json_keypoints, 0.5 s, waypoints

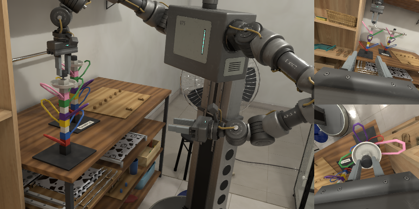R 619 -175 372, 0 0 -100, 93 37 0, 30. L 380 236 267, 57 -82 -8, -82 -57 0, 54. Base. Camera 1026 981 703, -57 -75 -35, -81 58 8
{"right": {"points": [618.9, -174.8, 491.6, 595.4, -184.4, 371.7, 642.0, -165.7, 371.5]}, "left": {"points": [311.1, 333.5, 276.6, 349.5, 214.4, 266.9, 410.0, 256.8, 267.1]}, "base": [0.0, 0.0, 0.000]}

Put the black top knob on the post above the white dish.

{"right": {"points": [618.1, -175.0, 485.8, 608.7, -179.0, 365.8, 627.3, -171.6, 365.8]}, "left": {"points": [310.7, 333.7, 276.5, 349.2, 214.6, 266.8, 409.7, 257.0, 267.1]}, "base": [0.2, -0.1, 0.000]}
